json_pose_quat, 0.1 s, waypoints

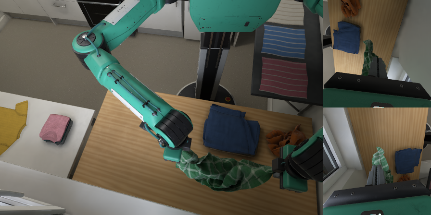R 670 -178 1301, 1 0 -100, -99 13 -1, 2. L 719 133 1304, 0 1 -100, 99 -13 0, 2. Base. Camera 837 -146 1984, -42 -13 -90, -10 99 -9
{"right": {"position": [0.670, -0.178, 1.301], "rotation": [0.005, -0.660, 0.752, -0.004], "gripper": 0.002}, "left": {"position": [0.719, 0.133, 1.304], "rotation": [0.003, -0.753, -0.658, -0.003], "gripper": 0.002}, "base": [0.000, 0.000, 0.000]}

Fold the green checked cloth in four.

{"right": {"position": [0.670, -0.177, 1.302], "rotation": [0.005, -0.662, 0.749, -0.004], "gripper": 0.000}, "left": {"position": [0.719, 0.134, 1.304], "rotation": [0.002, -0.753, -0.659, -0.002], "gripper": 0.000}, "base": [-0.024, -0.050, -0.022]}
